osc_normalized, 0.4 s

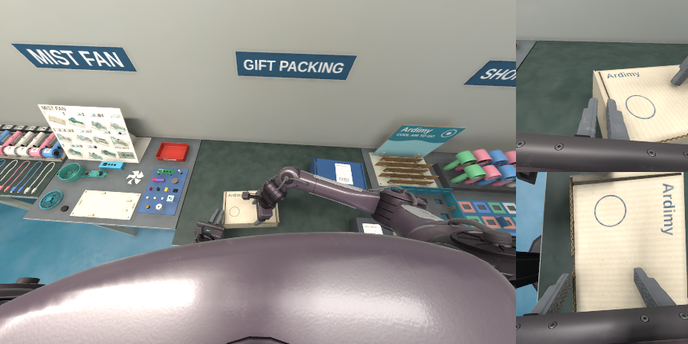R 335 -19 899, -4 34 -94, 100 -1 -5, 84. L 351 139 897, 88 -31 -37, -34 -94 0, 12. Base. Head -6 60. Camera 116 -7 1639, 49 -5 -87, -10 -99 0

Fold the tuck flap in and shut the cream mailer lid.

[-0.104, -0.303, 0.271, -0.040, -0.165, -0.036, 0.20, 0.004, 0.003, -0.002, 0.000, 0.000, 0.000, 0.79, 0.000, 0.000, 0.000, 0.000, 0.000]
